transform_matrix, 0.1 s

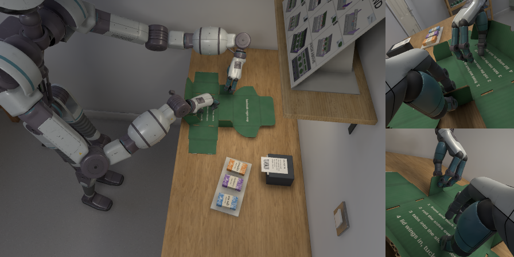R 681 238 891, 11 34 -93, 74 60 31, 36, tips 21 30 153, 30 86 155, 6 86 154. L 759 390 911, -14 -18 -97, -24 96 -14, 0, tips 23 -48 152, 33 -64 153, 6 -66 155. Base. Camera 916 -831 2220, -16 56 -81, 96 28 0
right matrix: -0.660 0.743 0.113 0.681 0.728 0.596 0.339 0.238 0.184 0.306 -0.934 0.891; gripper: 0.036; thumb: 0.021 0.030 0.153; index: 0.030 0.086 0.155; middle: 0.006 0.086 0.154
left matrix: -0.961 -0.239 -0.139 0.759 -0.213 0.961 -0.176 0.390 0.176 -0.139 -0.975 0.911; gripper: 0.000; thumb: 0.023 -0.048 0.152; index: 0.033 -0.064 0.153; middle: 0.006 -0.066 0.155
base: 0.000 0.000 0.000

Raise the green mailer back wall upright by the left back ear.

right matrix: -0.660 0.742 0.118 0.681 0.728 0.592 0.346 0.239 0.187 0.314 -0.931 0.877; gripper: 0.047; thumb: 0.020 0.019 0.155; middle: 0.006 0.085 0.154
left matrix: -0.977 -0.215 -0.010 0.748 -0.213 0.972 -0.101 0.386 0.031 -0.096 -0.995 0.917; thumb: 0.026 -0.080 0.138; index: 0.029 -0.046 0.144; middle: 0.007 -0.053 0.148
